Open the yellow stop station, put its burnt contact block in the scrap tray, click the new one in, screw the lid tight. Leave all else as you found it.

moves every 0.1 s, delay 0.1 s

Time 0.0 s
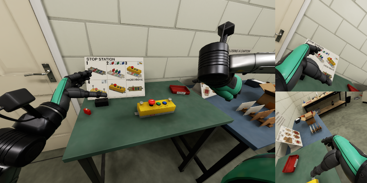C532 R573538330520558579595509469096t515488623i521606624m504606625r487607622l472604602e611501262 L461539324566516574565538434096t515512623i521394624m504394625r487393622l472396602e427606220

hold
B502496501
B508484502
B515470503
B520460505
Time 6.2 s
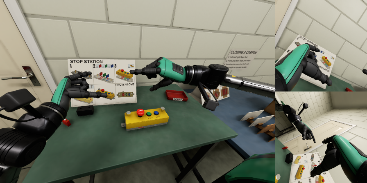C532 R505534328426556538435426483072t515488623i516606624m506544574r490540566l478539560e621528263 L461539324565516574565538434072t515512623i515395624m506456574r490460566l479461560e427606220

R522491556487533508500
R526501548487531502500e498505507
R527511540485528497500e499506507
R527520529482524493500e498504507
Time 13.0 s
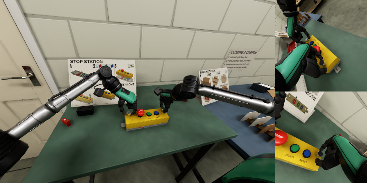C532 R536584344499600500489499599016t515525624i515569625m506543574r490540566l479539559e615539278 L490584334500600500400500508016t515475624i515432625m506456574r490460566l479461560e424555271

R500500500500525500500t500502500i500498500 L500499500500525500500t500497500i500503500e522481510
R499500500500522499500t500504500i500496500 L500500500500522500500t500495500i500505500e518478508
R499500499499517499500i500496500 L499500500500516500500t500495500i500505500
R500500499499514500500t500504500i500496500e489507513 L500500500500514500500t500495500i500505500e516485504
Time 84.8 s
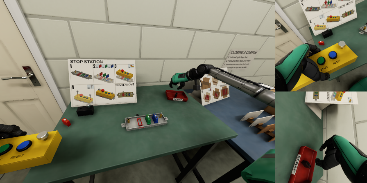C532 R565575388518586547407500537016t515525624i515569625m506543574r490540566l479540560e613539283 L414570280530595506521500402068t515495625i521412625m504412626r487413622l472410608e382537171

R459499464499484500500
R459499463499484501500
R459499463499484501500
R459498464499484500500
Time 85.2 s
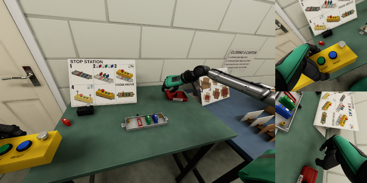C532 R547575373507586550401500514016t515525624i515569625m506543574r490540566l479540560e615538279 L414570280530595506521500402068t515495625i521412625m504412626r487413622l472410608e382537171

R458498465499484500500
R456499467500484501500
R455499469500484501500e493501513
R454499471499483500500
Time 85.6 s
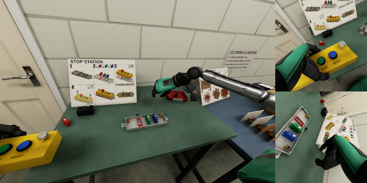C532 R528574357496586550400500491016t515525624i515569625m506543574r490540566l479540560e614539280 L414570280530595506521500402068t515495625i521412625m504412626r487413622l472410608e382537171

R453498474499484500500
R452500476499485500500
R450500479500486500500t500504499i500496499m500500499
R449500482500487501500t500500501i500500501m500501500e472506529
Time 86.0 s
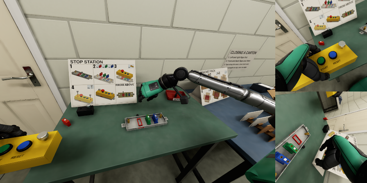C532 R508574346484587547405500468016t515525624i515569625m506543574r490540566l479540560e608541290 L414570280530595506521500402068t515495625i521412625m504412626r487413622l472410608e382537172

R449499485500488501500t501507499i501493499m500500499r500500499l500500499e467504530
R448499487500488500500t500498501i500502501m500500501r500500501l500499500e463505530
R447501489500487500500r500500501e458506529
R447501491500487501500r500500501e455504526
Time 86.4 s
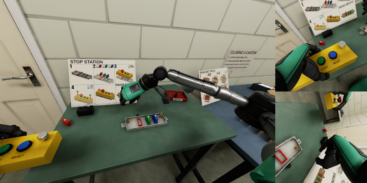C532 R485574339476587543413500451010t516529624i516565625m506543574r490540566l479539559e593543303 L414570280530595506521500402068t515495625i521412625m504412626r487413622l472410608e382537172

R447500492500488501500
R447500491500488501500t500499500
R446500492501488501500t500499500
R446500492501488500500
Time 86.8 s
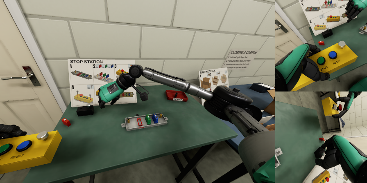C532 R462574334468587537424500435016t515525625i515569626m506543575r490540567l479539560e573545312 L414570280530595506521500402068t515495625i521412625m504412626r487413622l472410608e382537171

R447500492500488500500
R447500493500488501500e445498503
R447500493501488501500t500499500i500501500e444496498
R447500493501488501500e440495493
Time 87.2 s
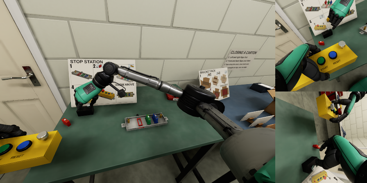C532 R438574331462587531437500422016t515525625i515569626m506543575r490540567l479539560e549546316 L414570280530595506521500402068t515495625i521412625m504412626r487413622l472410608e382537171

R449504493500488501500
R453511494500487501500
R467518495501488501500
R485521498501490500500e475499487
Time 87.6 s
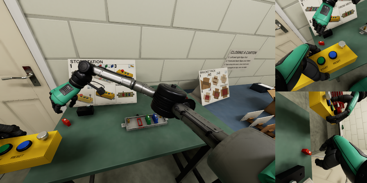C532 R416577327456587523453499412018t515524625i516569626m506543575r490540567l479539560e522545310 L414570280530595506521500402068t515495625i521412625m504412626r487413622l472410608e382537171

R498517501501494500500e491499495
R502507502e499500499
hold
Li499519499l501501500
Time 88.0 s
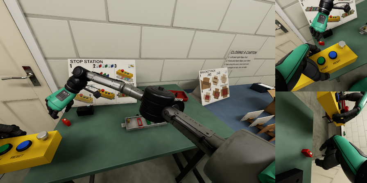C532 R412583327454587519462500407018t515524625i516570626m506543575r490540567l479539560e515545307 L414570280530595506521500402068t515495625i521412625m504412626r487413622l472410608e382537171

hold
R500505500500501500500t500501500i499499500
R499514499500502501500e503505501
R500521499500502501500e504508501 Lt500468496
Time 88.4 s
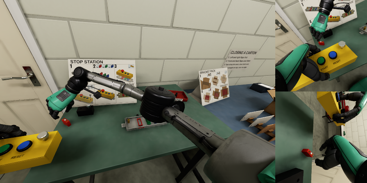C532 R412584327454587520461500408017t515524625i515569626m506543575r490540567l479539560e516545307 L414570280530595506521500402068t515495625i521412625m504412626r487413622l473410608e382537171

R500523499500502501500e504510501
R500521499500502500500
R500517500 Lt501467496
R500512500
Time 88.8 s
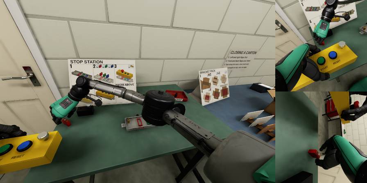C532 R412594327454586521459500409016t515525625i515569626m506543575r490540567l479539560e517549307 L414570280530595506521500402068t515495625i521412625m504412626r487413622l473410608e382537171

hold
Lt501466495i500520498m501508499l499501500
R501499499t500503500i500495500
Rt500509500i501493500
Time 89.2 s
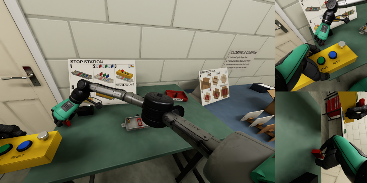C532 R412597327454587521458500409016t515525625i515569626m506543575r490540567l479539560e517551307 L414570280530595506521500402068t515495625i521412625m504412626r487413622l473410608e382537171

Rt500511500i501493500 Ll500502501
Rt500505500i501492500 Lt501467496i500519499
Rt500505500 Lt500469496m500507499
Rt501505498i501493498m500500499r500500499 Lt500469497i500518499l501500500
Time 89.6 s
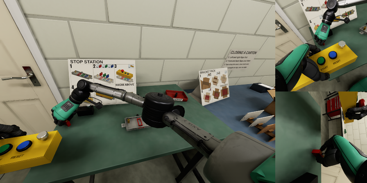C532 R412597326454587521458500409004t515534625i516562626m506543575r490540567l479539560e517551307 L414570280530595506521500402068t515495625i521412625m505412625r487413622l472411608e382537171

Rt501514495i502487495m500500497r500500497l500501498
R500500500t502519493i503482493l501500497
Rt502519493i503482493m500500497r500500497l501501497 Lt501466496i500519499l499500500
Ri503482492m500500497r500500497l501501497 Lt501462494i500521498m500508499
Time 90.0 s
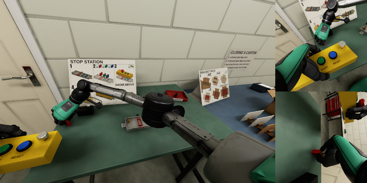C532 R412597327454587521458500409001t515535624i516559626m506543572r490540564l479539558e517551307 L414570280530595506521500402069t515495625i521412625m505412625r487413622l473410608e382537171

Rt502519493i503481492m500500497r500500497 Lt501461493i499522498m500509499r500505500l499501500
Rm500500497r500500497l500500498
Ri503482493m500500497r500500497l500500498 Li499523498
R500497500 Lt501463494i500522498l500502501
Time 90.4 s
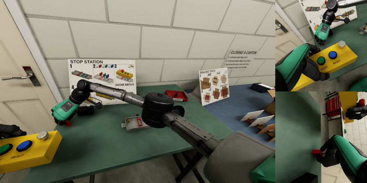C532 R412597327454587521458500409001t515535624i516558625m507544569r490540561l479540555e517551307 L414570280530595506521500402068t515495625i521412625m504412625r487412622l472411608e382537171

R500486500m500500497r500501497l500501498 Lt501464495i500521498
R502473500 Lt500467496i500520499m500508500l500501500
R508461500500501500500m500500497l500501498 Lt500468496i500519499m500507499r500504500l501500500
R516457500500503500500 Lt500469496
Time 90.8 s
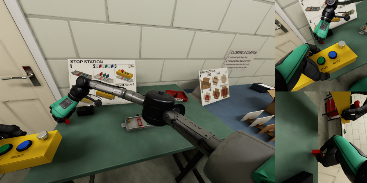C532 R412591327454587521458500409001t515535624i516558625m507544566r490541558l479541553e518548307 L414570280530595506521500402068t516495625i521412625m504412625r487413622l472411608e382537171

R531467502500508500500m500501498r500501499l500501499e543486518 Ll500501500
R546484503499513500500e562493519
R555495502499515500500e570497514
R557498502499515500500m500500499r499501499e568497507
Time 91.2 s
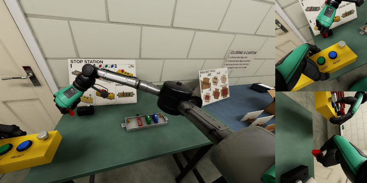C532 R425578328457586526448500414001t515535624i516558625m507545564r490542557l478542551e535543314 L414570280530595506521500402068t515495625i521412625m504412625r487412622l472411608e382537171

R556499501499515500500e564496501
R555500502499515500500e562496495
R555500502500515500500e560495489
R556499503500515500500e557495484
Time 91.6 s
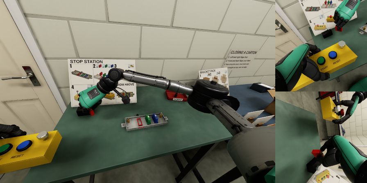C532 R449577329464586535430499428001t515535624i516558625m507545563r490542556l478542551e563541315 L414570280530595506521500402068t515495625i521412625m504412625r487412622l472411608e382537171

R556499503499515500500e554495480
R556500502499514499500e551496476
R555500503500514499500e548497472
R555500503500515499500e545497468
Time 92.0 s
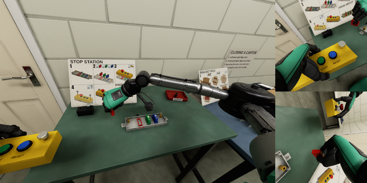C532 R473577330472586542416499446001t515535624i516558625m507545563r490542556l478542551e587539307 L414570280530595506521500402068t515495625i521412625m504412625r487412622l472411608e382537171

R555500503499515500500e544497463
R553501503499515500500
R544511503499513499500
R532521502500510499500
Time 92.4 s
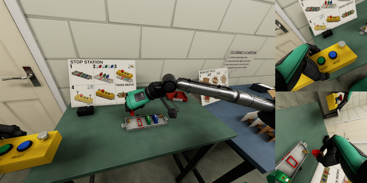C532 R497578332481586547406498465001t515535624i516558625m507545563r490542556l478542551e606538291 L414570280530595506521500402068t515495625i521412625m504412625r487412622l472411608e382537171

R517525502500506499500
R505524501500503499500
R500521500
R500517500
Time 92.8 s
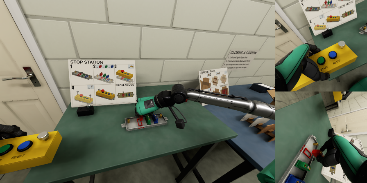C532 R506587333487587548403499475001t515535624i516558625m507545563r490542556l478542551e611540284 L414570280530595506521500402068t515495625i521412625m504412625r487412622l472411608e382537172

R500510500
hold
R501500500
hold
